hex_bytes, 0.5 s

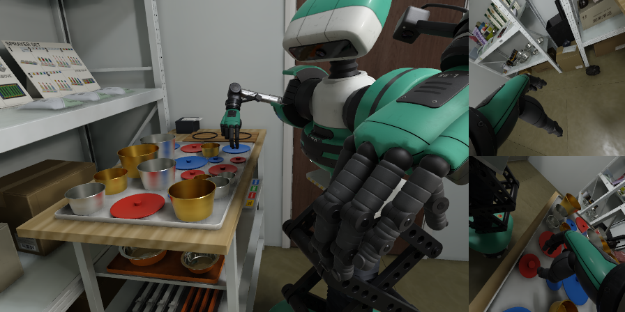R -7 330 1122, 1 100 0, -15 0 -99, 38, tips 15 20 125, 24 73 126, 6 73 125, -10 40 66, -21 39 59. L 121 145 214, 0 100 0, 96 0 29, 96, tips 15 12 123, 21 -106 124, 4 -106 125, -13 -107 122, -28 -104 102. Base. Camera 414, -1 32 95, 100 4 0

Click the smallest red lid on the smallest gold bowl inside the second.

8277C991F7F481676F9AA800800800800800800800800800800800800800800800800800800800800800000800800800800800800800800800800800800800800800800800800
